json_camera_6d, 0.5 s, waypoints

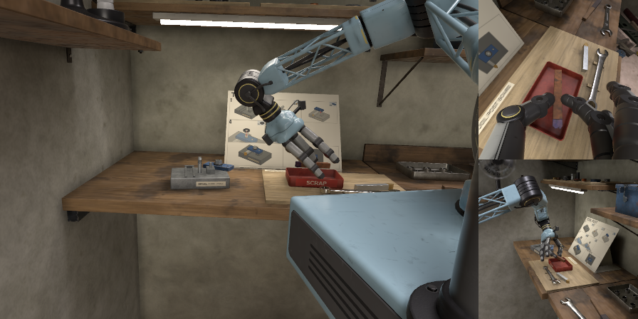R 205 1 1029, 63 71 33, 32 15 -94, 10, tips 0 -18 176, 30 95 176, 0 15 178, -30 96 176. Base. Camera 326, 4 -97 -24
{"arm": {"position": [0.205, 0.001, 1.029], "rotation": [0.711, -0.690, 0.135, 0.320, 0.147, -0.936], "gripper": 0.010, "thumb": [0.000, -0.018, 0.176], "index": [0.030, 0.095, 0.176], "middle": [0.000, 0.015, 0.178], "ring": [-0.030, 0.096, 0.176]}, "base": [0.000, 0.000, 0.000]}

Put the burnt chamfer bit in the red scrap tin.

{"arm": {"position": [0.198, 0.032, 1.040], "rotation": [0.757, -0.650, 0.066, 0.192, 0.125, -0.973], "gripper": 0.000, "thumb": [0.000, -0.001, 0.169], "index": [0.030, 0.095, 0.176], "middle": [0.000, -0.012, 0.164], "ring": [-0.030, 0.096, 0.176]}, "base": [0.000, 0.000, 0.000]}
